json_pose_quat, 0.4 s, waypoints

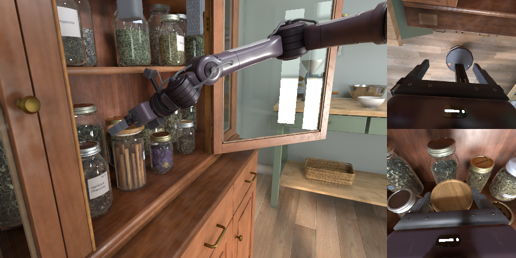R 746 -54 186, 87 7 -49, 8 -100 0, 101. L 426 191 395, 0 0 -100, 0 -100 0, 110. Camera 278 417 342, 46 -85 -26, -88 -47 -2
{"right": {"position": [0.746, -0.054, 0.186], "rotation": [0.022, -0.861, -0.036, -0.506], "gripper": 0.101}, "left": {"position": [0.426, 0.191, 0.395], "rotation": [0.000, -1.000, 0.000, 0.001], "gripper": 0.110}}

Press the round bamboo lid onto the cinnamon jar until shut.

{"right": {"position": [0.746, -0.055, 0.173], "rotation": [0.022, -0.861, -0.036, -0.507], "gripper": 0.089}, "left": {"position": [0.426, 0.190, 0.395]}}
